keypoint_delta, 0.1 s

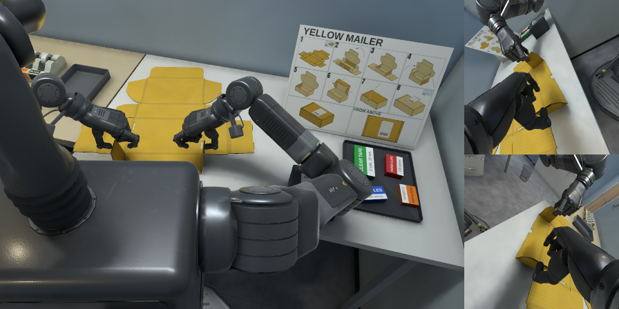R -75 647 551, -8 100 1, -100 -8 -1, 24, tips 15 21 105, 16 76 108, 6 44 75, -10 40 67, -21 39 60. L -282 647 547, 7 100 1, -100 7 -2, 24, tips 16 -20 105, 16 -76 108, 6 -44 74, -10 -40 66, -21 -39 60. Base. Camera 712, 2 77 64, 100 -3 0

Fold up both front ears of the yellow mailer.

R475505500503500499494498499t501498501i500500500m500500500r500500500l500500499 L525506501497500498506499498t499501500i500500500m500500500r500500500l500500500 B500500500
